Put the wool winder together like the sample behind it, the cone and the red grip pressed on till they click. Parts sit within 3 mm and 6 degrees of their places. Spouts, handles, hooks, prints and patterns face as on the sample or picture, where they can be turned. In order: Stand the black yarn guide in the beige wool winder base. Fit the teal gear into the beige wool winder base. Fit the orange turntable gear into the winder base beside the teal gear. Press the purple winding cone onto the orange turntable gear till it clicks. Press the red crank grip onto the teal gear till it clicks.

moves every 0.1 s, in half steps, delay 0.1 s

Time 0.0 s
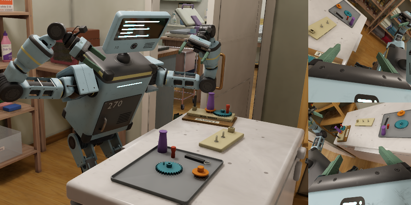C516 R448562606579560511496522403110e354587596 L546561675456554428411466530110e580605736

hold
B500498502
B499492506
B499485511
B499478516
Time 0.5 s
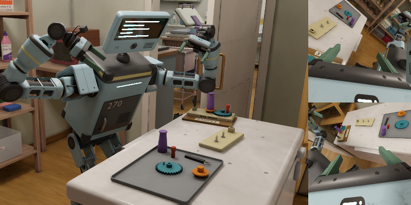C516 R448562605579560512498522402110e354587592 L545561676457554428410466528110e577605737

B498473520
B498469523
B498467524
B498467524
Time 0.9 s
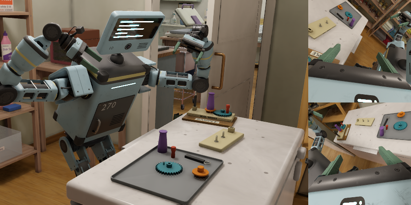C516 R446562596578560517504522403110e353587578 L538561673462554425408466522110e566605737

B498469523
B498473521
B498478517
B499485511
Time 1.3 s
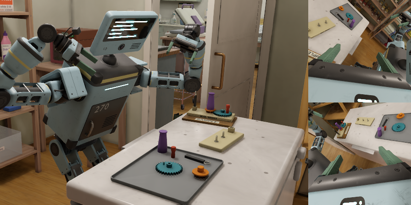C516 R444562588577560522510522403110e352587564 L531561671467554423407466516110e555605736

B500492506
B500497505
B499497511
B499494523
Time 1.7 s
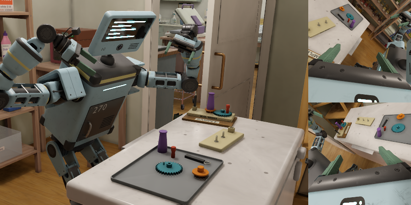C516 R445562587577560523512522403110e353587561 L530561671468554422407466515110e553605736

B498490535
B498486546
B497484556
B497481564
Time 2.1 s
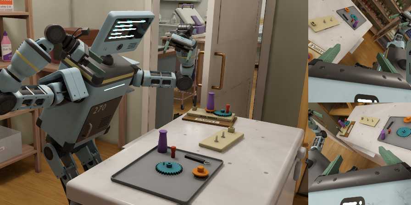C516 R453562587574560532523522405110e363587553 L528561680477554419406466504110e546605746

B497479570
B497478574
B497478578
B498478578
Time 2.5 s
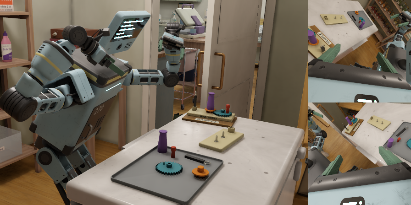C516 R468562589565560547543522412110e387587537 L522561696495554416407466484110e526605763

B498478577
B497478575
B497479570
B497481564
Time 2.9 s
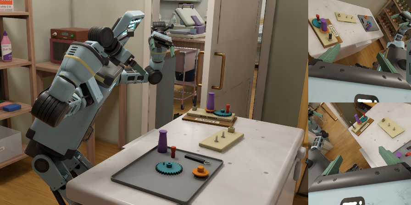C516 R486562596551560562563522426110e424587524 L511561713516554417414466461110e494605781

B498484555
B498487546
B498490535
B499493524
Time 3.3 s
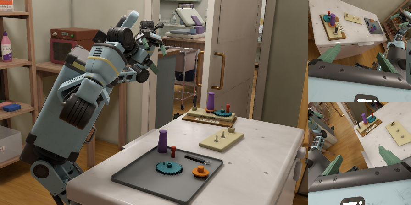C516 R495562601543560568573522435110e441587522 L504561721527554420420466450110e480605785

B500497512
hold
hold
hold
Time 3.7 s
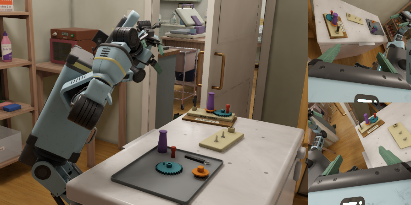C516 R497562603540560569575522437110e447587522 L502561723529554421422466448110e474605786

hold
hold
hold
hold
R506504494499502503460
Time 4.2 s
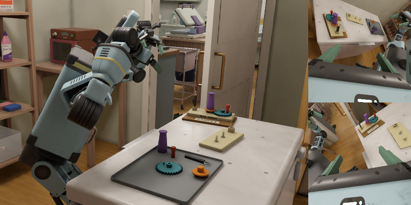C516 R496562603540560569575522437110e447587522 L502561722529554421422466448110e474605786

R511510488498506508460
R521520477497512514460
R528530470495516518460
R536540463494518523463
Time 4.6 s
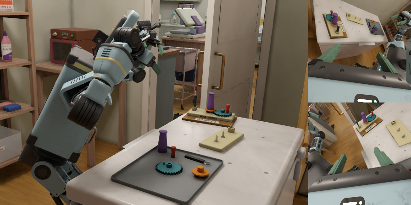C516 R499564600540563567570525434077e447587522 L502561722529554421422466448110e474605786

R539546458492522529500
R541550457492524529500
R538550459491524527500
R537550457492524529500
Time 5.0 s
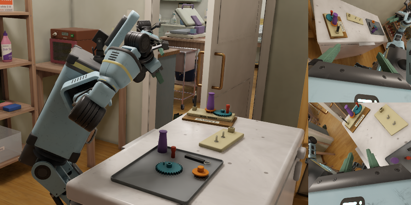C516 R508575591536574556551535421040e449588522 L502561722529554421422466448110e474605786

R537550457492524529500
R537550457491522527500
R537548457491524527500
R535548458492524529500
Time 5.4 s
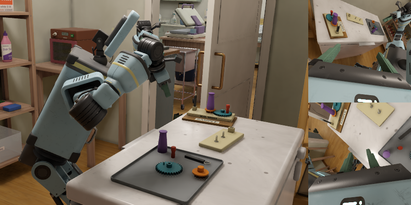C516 R515584583529583547532538413040e449586522 L502561722529554421422466448110e474605786

R537546457492524529500
R537546457491524527500
R537546457491524527500
R537546457491522527500
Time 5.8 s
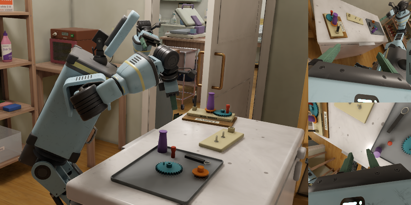C516 R523594573518591539507538408040e450578524 L502561722529554421422466448110e474605786

R535546458491522527500
R535546458491524527500
R535546458491524527500
R536544460492524529500
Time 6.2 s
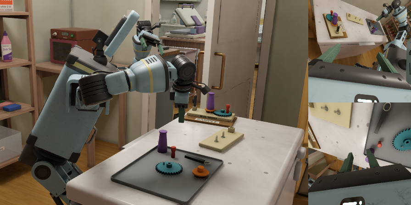C516 R531604564504595531484531406040e455568529 L502561722529554421422466448110e474605786

R536544460494524528500
R534546461493522526500
R533546459491522527500
R534546461491524527500
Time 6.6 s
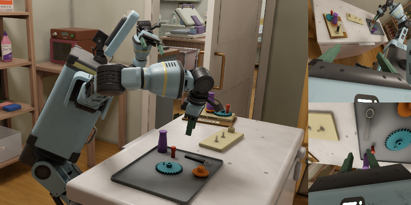C516 R539615555487595527460519411040e472562539 L502561722529554421422466448110e474605786

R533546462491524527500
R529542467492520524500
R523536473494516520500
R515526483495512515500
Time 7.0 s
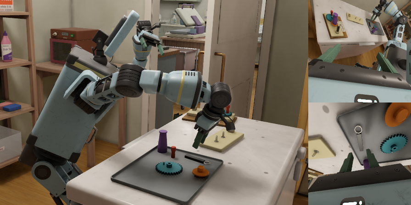C516 R545624548474593525445507417040e484565546 L502561722529554421422466447110e474605786

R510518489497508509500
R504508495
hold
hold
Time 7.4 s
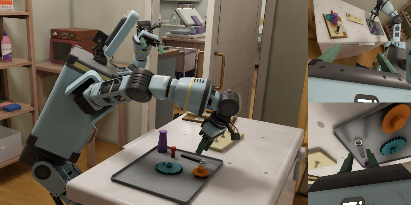C516 R548628545468591525439500421040e491570550 L502561722529554421422466448110e474605786

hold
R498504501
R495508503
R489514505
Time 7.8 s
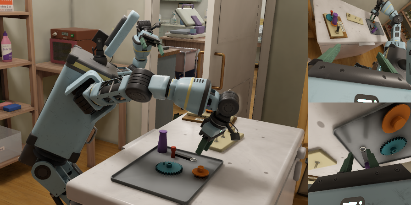C516 R547628545468591525439500421040e490570549 L502561722529554421422466448110e474605786

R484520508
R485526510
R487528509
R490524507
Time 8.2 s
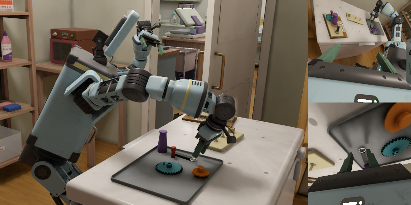C516 R545632547468591525439500421040e488569547 L502561722529554421422466448110e474605786

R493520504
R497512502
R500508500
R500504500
